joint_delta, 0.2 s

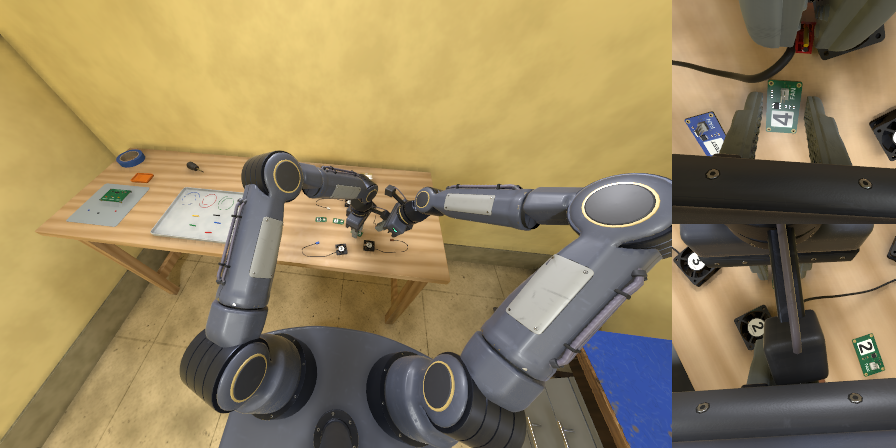R joints 13 39 23 104 -15 26 -55, 508 -81 96, 21 47 -86, 93 -38 2, 4. L joints -15 65 11 73 -36 55 -69, 540 -8 12, 0 0 -100, -91 41 0, 32. Torso joints 503. Camera 47 9 709, 59 8 -80, 13 -99 0

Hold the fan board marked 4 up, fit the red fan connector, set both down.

R500500500500500500500496 L501502499499500499502500
